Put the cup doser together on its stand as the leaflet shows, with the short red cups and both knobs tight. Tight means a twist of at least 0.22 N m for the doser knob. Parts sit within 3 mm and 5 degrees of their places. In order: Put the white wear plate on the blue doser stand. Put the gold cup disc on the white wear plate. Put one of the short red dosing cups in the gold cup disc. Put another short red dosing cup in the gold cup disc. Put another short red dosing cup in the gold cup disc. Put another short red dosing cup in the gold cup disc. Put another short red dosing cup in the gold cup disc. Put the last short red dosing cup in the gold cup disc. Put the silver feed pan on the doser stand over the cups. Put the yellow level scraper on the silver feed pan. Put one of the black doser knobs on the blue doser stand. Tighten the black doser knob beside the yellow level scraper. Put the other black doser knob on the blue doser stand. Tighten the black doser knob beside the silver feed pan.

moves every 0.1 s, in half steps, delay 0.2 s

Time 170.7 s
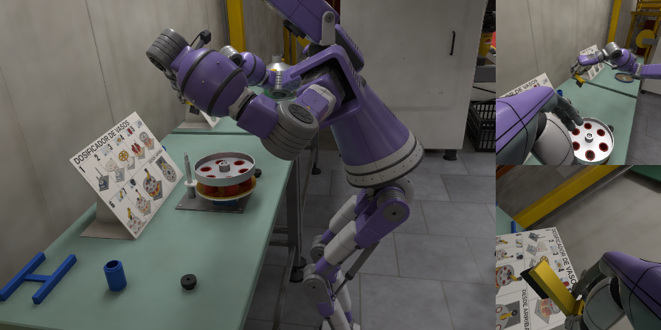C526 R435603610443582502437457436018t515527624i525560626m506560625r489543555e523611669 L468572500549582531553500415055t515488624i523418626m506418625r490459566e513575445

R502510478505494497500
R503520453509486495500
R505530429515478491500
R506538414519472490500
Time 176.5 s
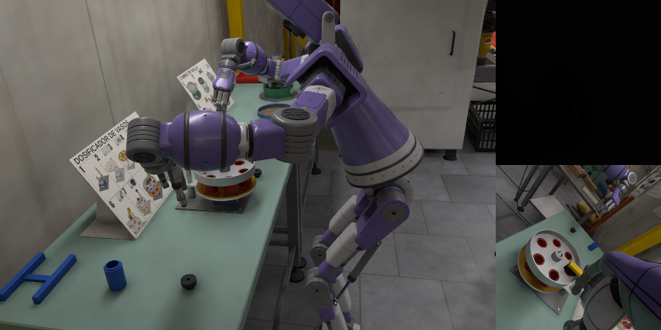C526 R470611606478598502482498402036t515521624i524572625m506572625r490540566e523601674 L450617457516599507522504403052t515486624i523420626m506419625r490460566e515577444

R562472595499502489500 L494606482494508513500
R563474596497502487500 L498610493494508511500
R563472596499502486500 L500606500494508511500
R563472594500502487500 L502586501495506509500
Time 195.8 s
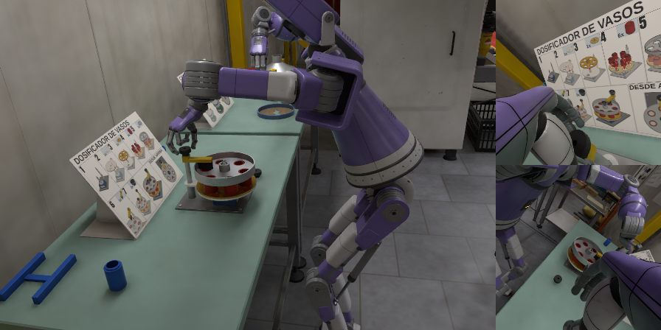C526 R506595659500600500477500403036t515521624i524572625m506572625r490540566e575574689 L436630564499600500586501552045t515483624i524423625m506423625r490460566e466561505

L539500522m500505499
L550502505m500506499
L561502486m499507499
L559504460m498507499
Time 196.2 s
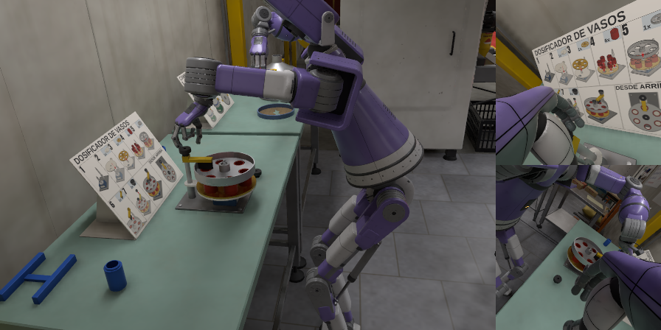C526 R506595659500600500477500403036t515521624i524572625m506572625r490540566e575574689 L440629572498600500585501552047t515483624i524423625m508419626r490460566e465561513

L541504435500498497500m498501500e508492447
L513502428m498500500
L487500437m499497500
L466502454m500497501
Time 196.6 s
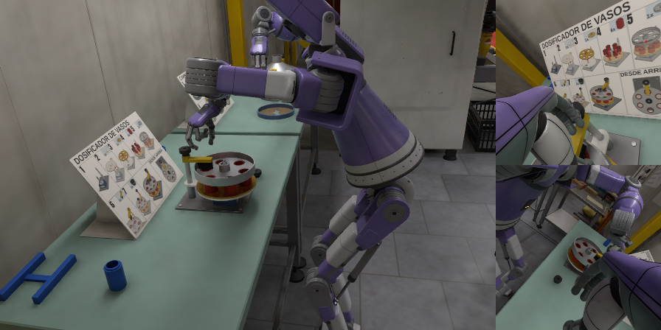C526 R506595659500600499477499403036t515521624i524572625m506572625r490540566e576574689 L451629566498600500585501552043t515483624i524423625m507427625r490460566e466560508

L452500473
L444500495
L446504525
L454504537500480500500e487502554
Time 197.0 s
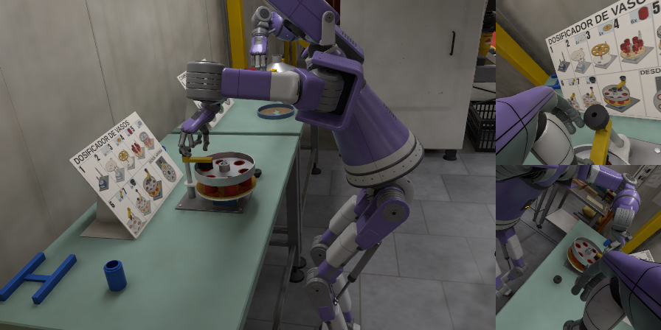C526 R506595659500600499477500403036t515521624i524572625m506572625r490540566e576573689 L445629556499600500585500552045t515483624i524423625m506424625r490460566e468560497

L474502525500440500500e484506575
L494500508500408500500e491490583
L503502500500392500500e498474587
L501498498499408502500e503470575
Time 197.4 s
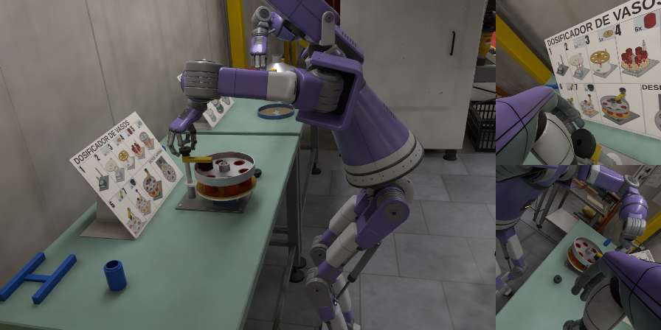C526 R506595659500600500477500403036t515521624i524572625m506572625r490540566e575574689 L436630561500600500580500560045t515483624i524423625m506423626r490460566e466561506

L500498500499450502500
L500498500
hold
L500500500500500500500
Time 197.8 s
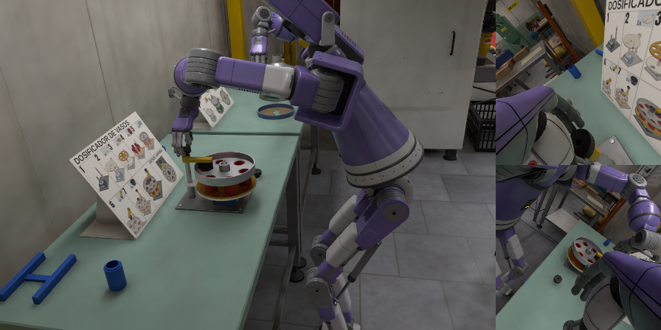C526 R506595659500600500477500403036t515521624i524572625m506572625r490540566e575574689 L436630561500600500524500597045t515483624i524423625m506423626r490460566e466557520

hold
hold
Lt500495500i500505500m500506500
hold
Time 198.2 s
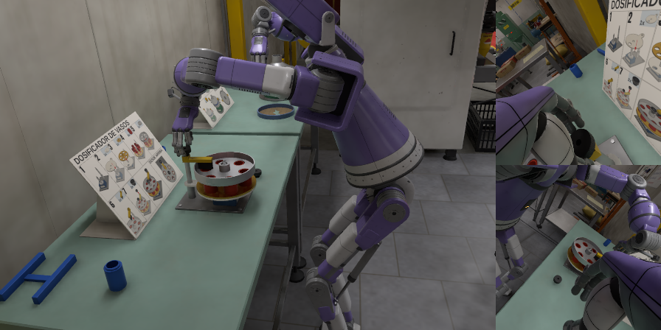C526 R506595659500600500477500403036t515521624i524572625m506572625r490540566e575574689 L436630561499600500523500597045t515483624i524423625m506423626r490460566e466557520

Lt500495500i500505500m500506500
Lt500499500i500505500m500506500
Lt500501500i500505500m500503500
Li500505500m500501499
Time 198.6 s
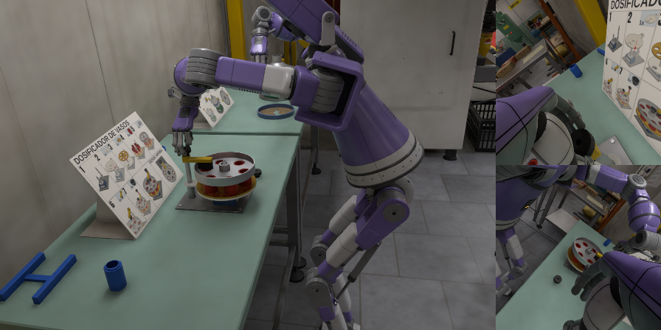C526 R506595659500600500477500403036t515521624i524572625m506572625r490540566e575574689 L436630561499600500523500597036t515480625i524428625m506429626r490460566e466557520

Lt500494499i499502499m500504498
Lt501481496i499506498m500509497r500500498
Lt502476494i498509497m500511496r500500497
hold
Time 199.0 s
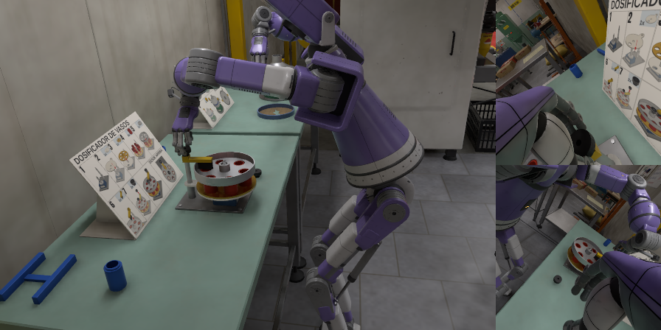C526 R506595659500600500477500403036t515521624i524572625m506572625r490540566e575574689 L436630561499600500523500597034t515480624i524431625m506431625r490460566e466557520

L500500500500522500500i499510498m499512496r500500497
L498500499500564500500t501479495r500500497e507476467
L498500499500600500500
L500500500500614500500t501477494r500500497
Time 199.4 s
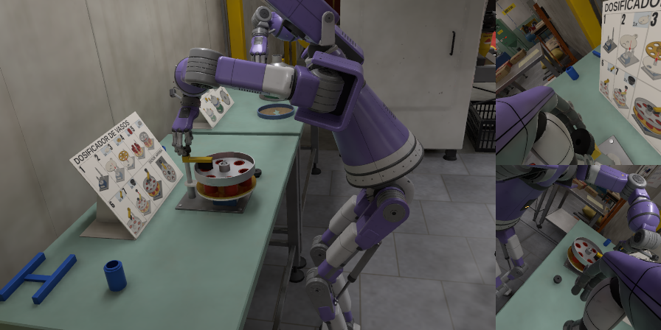C526 R506595659500600500477500403036t515521624i524572625m506572625r490540566e575574689 L436630561500600500533500594031t515478624i524431625m506431625r490460562e466557519

L500500500500614500500t502474493i498511497m500513496e518480416
L500500500500616500500t502471491i498513496m500514495r500499497
L500500500500616500500t502470490e527500398
L500500500500614500500i499514496r500499498
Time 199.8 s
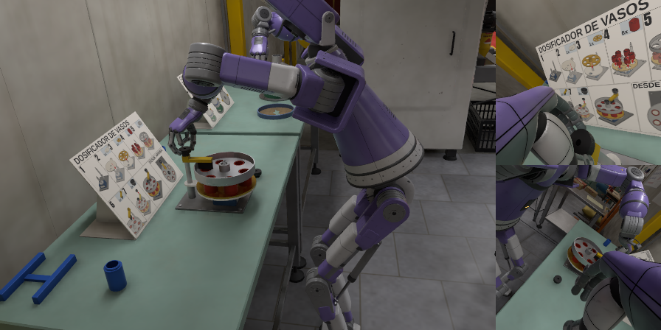C526 R506595659500600499477499403036t515521624i524572625m506572625r490540566e575574689 L436630561500600500591500541031t515478624i523432625m506432625r490460559e468552505

L500500500500612500500r500499499e535508407
L500502500500604500500
L500502500501596498500
L498502499501584498500m500515494r500499499e517496473
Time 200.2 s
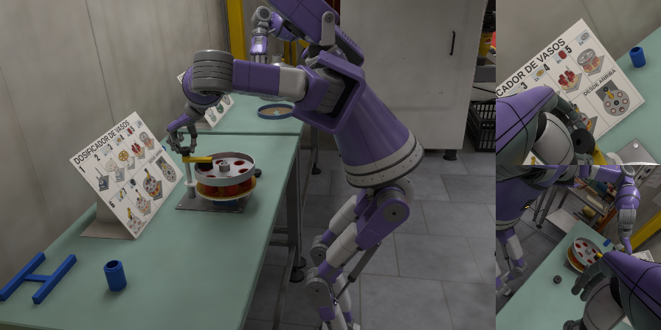C526 R506595659500600499477499403036t515521624i524572625m506572625r490540566e575574689 L436630561499600499593500462031t516477624i524432625m506432625r490458557e474553485

L498502499501570498500
L499500502500564500500e500528484
L499500502500564500500e494566476
Re501500498 L500500500500570500500e488584483
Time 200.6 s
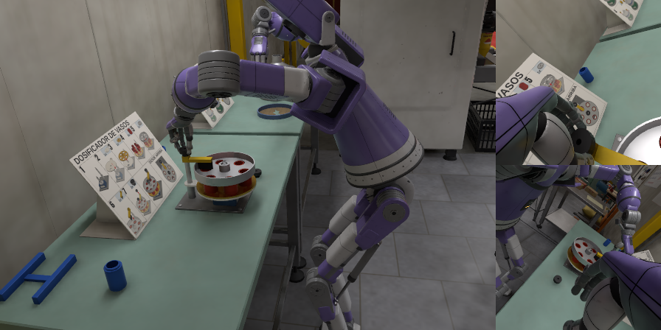C526 R506595659500600500477500403036t515521624i524572625m506572625r490540566e576573689 L436630561500600499557500418030t517477624i524432625m506432625r490457556e478552479

L500500500500574500500t498471491m500513495e485586496
L502500501500582500500e479580516
L503500500500596500500t494471491
L503500500500596500500
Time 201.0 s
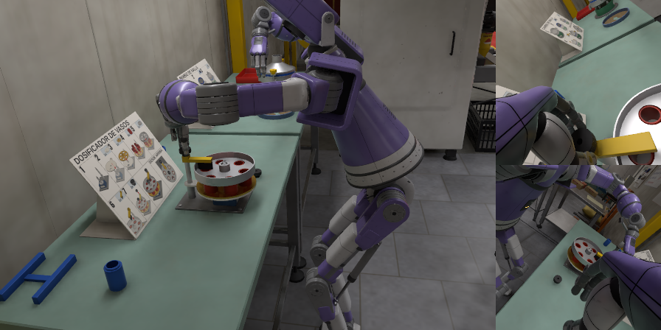C526 R506595659500600500477500403036t515521624i524572625m506572625r490540566e575574689 L436630561500600500512500401030t521477624i524431625m506433625r490457556e476568476

L504500501500558500500t491472490
L504500501500522500500t489473490i498516495
L506500499t487472490
Lt486472490
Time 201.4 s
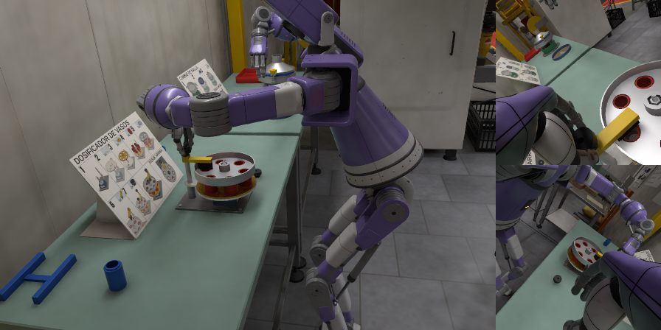C526 R506595659500600500477500403036t515521624i524572625m506572625r490540566e575574689 L436630561500600501463500407028t524476624i524431625m505435625r490457556e471576484

L506500499497512500500
L506500499497534500500t484472490m501510496
L506500499499544502500
L506500499500532500500t483472490
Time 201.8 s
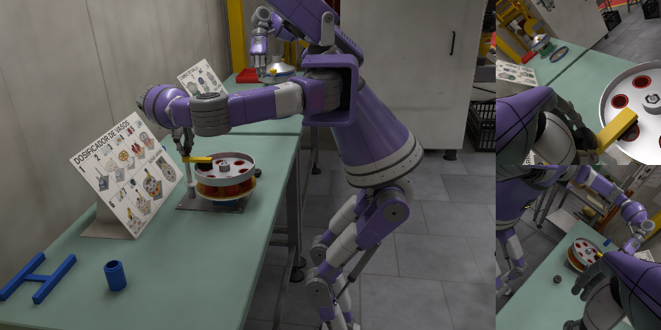C526 R506595659500600500477500403036t515521624i524572625m506572625r490540566e575574689 L436630561500600500458500409028t524476624i523431625m505435625r490457556e470577485

hold
hold
L507498498t489475492i499514497m501509497
Lt493490498i500506499m501504499
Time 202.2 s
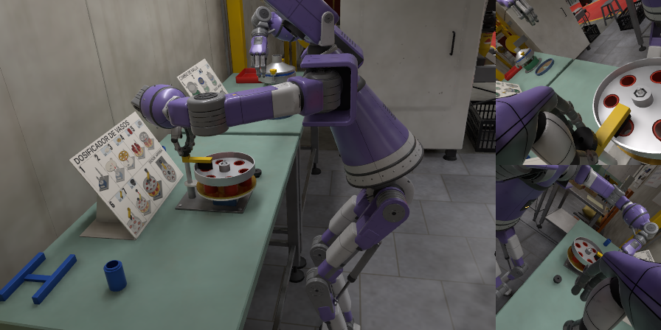C526 R506595659500600500477500403036t515521624i524572625m506572625r490540566e575574689 L436630562500600501444501417029t523477624i523430625m504435625r490457556e468578489

L507496498t501500500i500499500m500499500
Lt500501500
Lt499501500i500498500m500498500
Lt499501500i500497500m500499500
Lt500503499i500495500m500496499
L497500500499500502500t496506500i500494500m501490499r500502505
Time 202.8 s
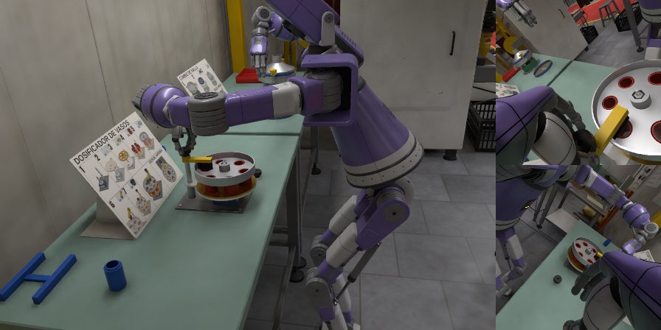C526 R506595659500600500477500403036t515521624i524572625m506572625r490540566e575574689 L437630561500600501443501418033t523479625i523429625m504433625r490457556e468578489

Lt494504500i500497500m502491500r500501505
L500494500t494502500m502495500r500500506
L501470498t496500500r500501506
L504442493e505468491
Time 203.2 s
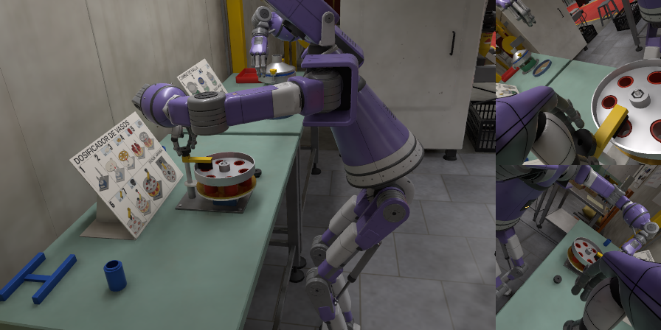C526 R506595659500600500477500403036t515521624i524572625m506572625r490540566e575574689 L436630561499600500443500418045t520484624i523423625m505424625r490459559e468578490

L517432467500494500500r500501503e518462463
L531436440498490499500t499499500
L542448418500486500500
L548458407500484500500
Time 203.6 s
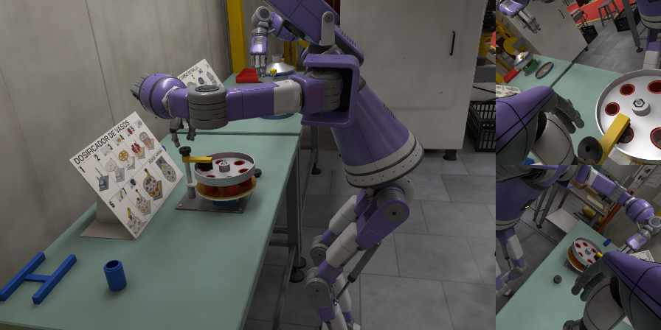C526 R506595659500600499477499403036t515521624i524572625m506572625r490540566e575574689 L438620559499600500444500417046t516484624i523423625m506423625r490460565e470572486

L550464401498482499500
L551462404500482497500
L549464406500484497500
L548464405500484500500
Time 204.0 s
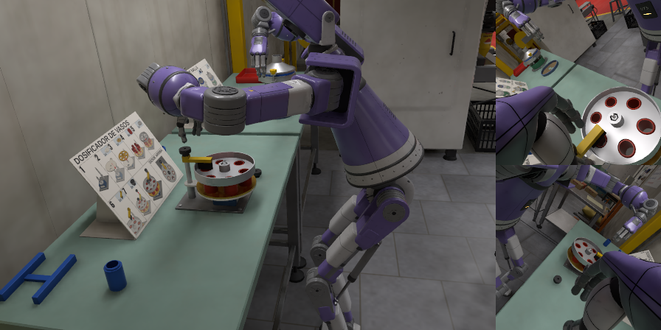C526 R506595659500600499477499403036t515521624i524572625m506572625r490540566e576573689 L447610540499600500454499411045t515483624i523423625m506423625r490460566e482570467

L549464403498484499500
L550464401498484499500
L549464406500484497500
L546466410500484497500
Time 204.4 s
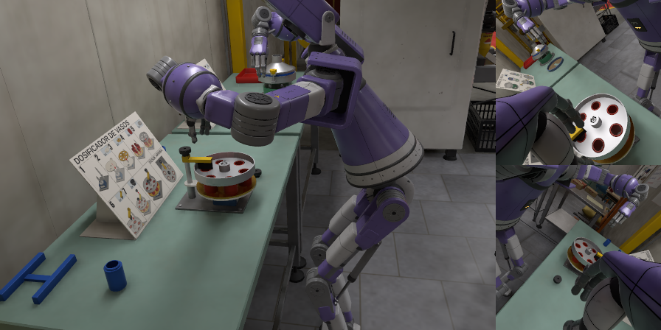C526 R506595659500600499477499403036t515521624i524572625m506572625r490540566e576573689 L457603521499600500465499406045t515483624i523423625m506423625r490460566e499571452

L536472428498488499500
L529480446498490499500
L516490472
L503498490
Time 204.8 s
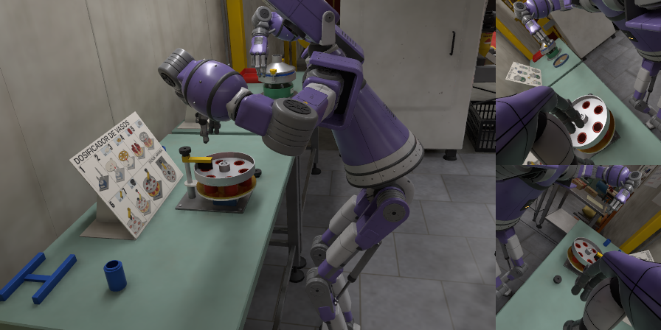C526 R506595659500600499477499403036t515521624i524572625m506572625r490540566e576573689 L466596503499600500475500403045t515483624i523423625m506423625r490460566e515573444

L498500499
hold
hold
R498502496
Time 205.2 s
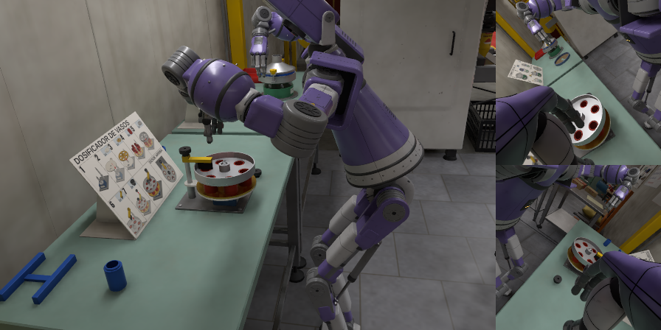C526 R506595659500600500477500403036t515521624i524572625m506572625r490540566e576573689 L468595499500600500477499403045t515483624i523423625m506423625r490460566e518574443

R490510487497496500500
R482522472493488499500e468530507
R470532455490482500500e449540505
R463536435489476501500e433546502
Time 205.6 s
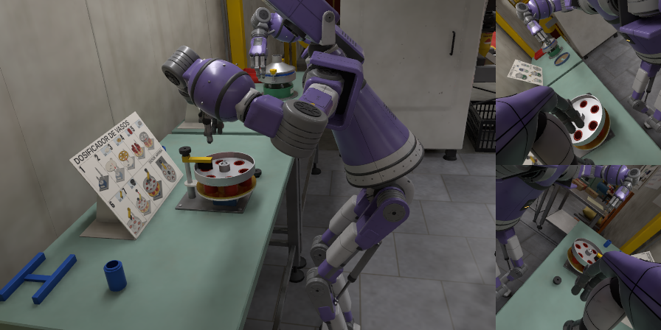C526 R505596657500600498479498402036t515521624i524572625m506572625r490540566e574575689 L469595499500600499477499403045t515483624i523423625m506423625r490460566e518574443

R460538417489470501500e417548496
R458538397490462502500e400548490
R461532384493458502500e389538481
R468528372497454503500e379528470
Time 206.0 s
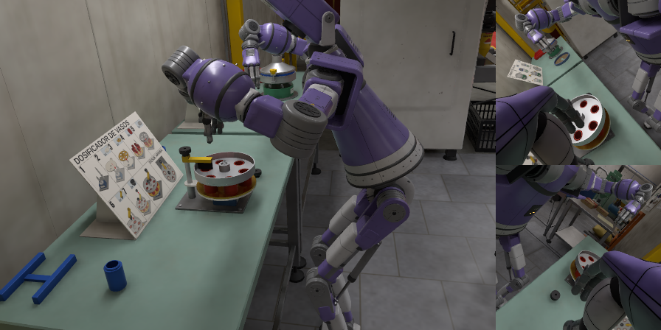C526 R497604642501600491498491400036t515521624i524572625m506572625r490540566e561584689 L469594499500600499477499403045t515483624i523423625m506423625r490460566e518574443

R480520374502454504500e384516461
R490518377505454504500e388506454
R498514392506458505500e400496451 L500500500
R505512406509462505500e413492451
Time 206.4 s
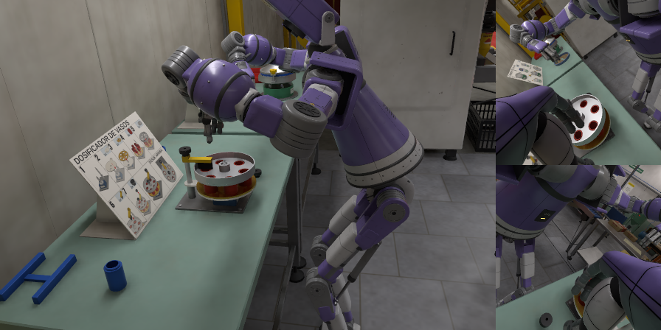C526 R491609616503600491531491405036t515521624i524572625m506572625r490540566e537590683 L468594499500600499477499403045t515483624i523423625m506423625r490460566e518574443

R510510425509470505500e432486460
R510508444509476505500e448484465
R508506465505484504500e469490477
R504502485
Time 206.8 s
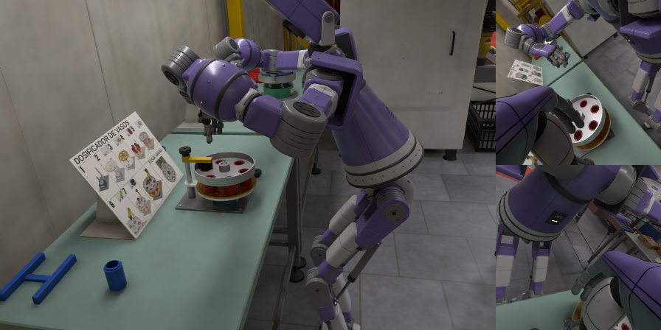C526 R492612598501600498554498416036t515521624i524572625m506572625r490540566e518589674 L468595499500600499477499403045t515483624i523423625m506423625r490460566e518574443

R501502496500498500500
R500500500
hold
Rt500499500i500501500m500501500
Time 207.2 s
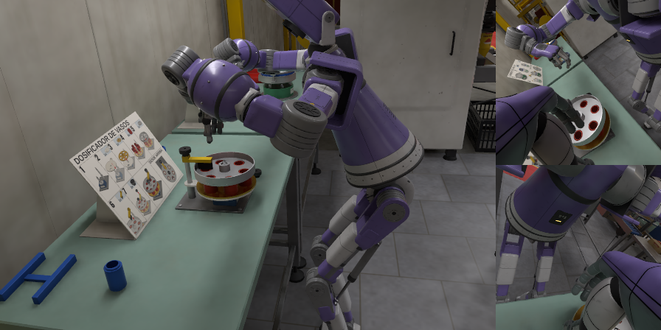C526 R493612595500600500559500419036t515521624i524572625m506572625r490540566e514587670 L469594499500600499477499403045t515483624i523423625m506423625r490460566e518574443

R500516500t500494500i500506500m500507500
R500544500t500492500i500508500m500508500
R500572500
R500590500
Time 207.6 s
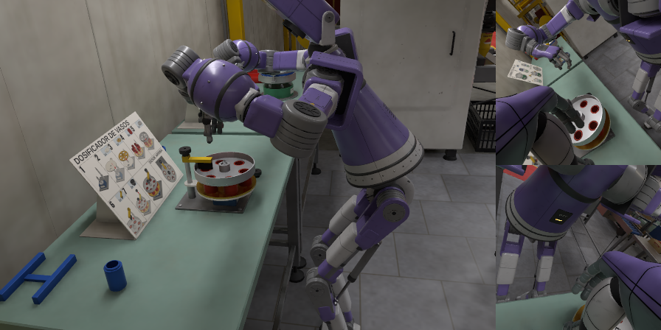C526 R493615595500600500559500419043t515518624i524576625m506576625r490540566e514588670 L469594499500600499477499403045t515483624i523423625m506423625r490460566e518574443

R500600500e522544505
R500602500499502502500e520540504
R500600500
R500600500
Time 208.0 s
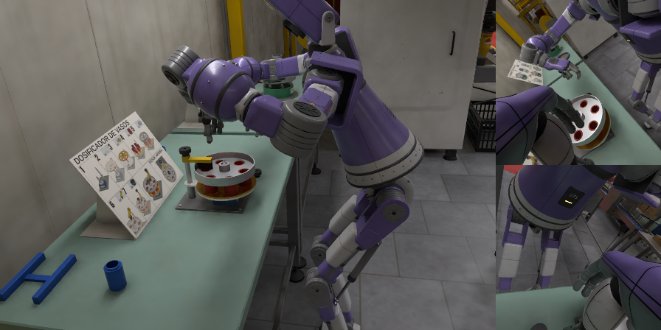C526 R493633595500600500559500419052t515513624i524580625m506580625r490540566e517597671 L468594499500600499477499403045t515483624i523423625m506423625r490460566e518574443

R500586500
R500568500
R500542500
R500516500
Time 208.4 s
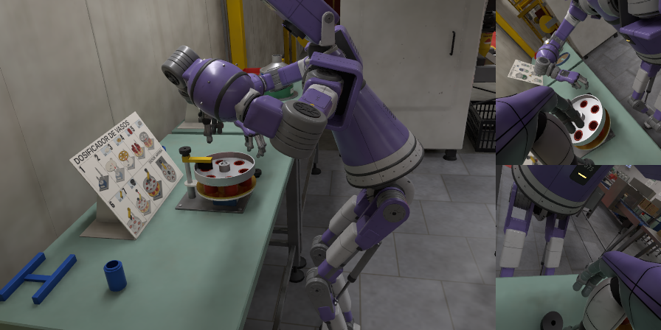C526 R493653595500600500558500419052t515513624i524580625m506580625r490540566e521605670 L468594499500600499477499403045t515483624i523423625m506423625r490460566e518574443

hold
hold
R500520500
R500542500
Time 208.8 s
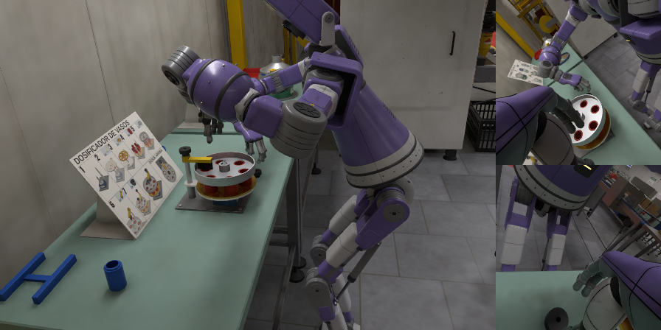C526 R493656595500600500558500419052t515513624i524580625m506580625r490540566e522608670 L468594499500600499477499403045t515483624i523423625m506423625r490460566e518574443

R502554501500498500500
R500552500
R500548500e504512493
R500544500
